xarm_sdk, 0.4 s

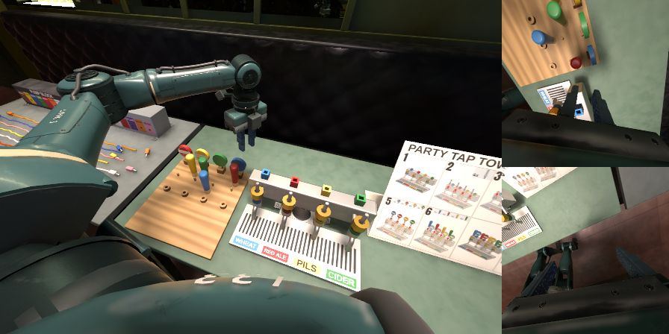R 309 -368 384, 0 0 -100, 0 -100 0, 110. L 498 303 205, 0 0 -100, 95 -31 0, 26. Base. Head 32 45. Camera 99 43 584, 60 37 -71, 52 -85 0
right.set_servo_cartesian([309.3, -368.0, 383.9, -180.0, 0.0, 0.0])
right.set_gripper_position(850)
left.set_servo_cartesian([497.5, 302.7, 204.6, -179.9, 0.2, 72.0])
left.set_gripper_position(204)
base.move(0.0, 0.0, 0.0)
head.move(31.6, 45.0)

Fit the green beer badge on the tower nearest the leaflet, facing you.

right.set_servo_cartesian([309.0, -368.0, 383.9, -180.0, 0.0, 0.0])
left.set_servo_cartesian([501.9, 372.2, 176.8, -180.3, 0.0, 89.0])
base.move(-0.2, -0.1, 0.0)
head.move(31.5, 45.0)
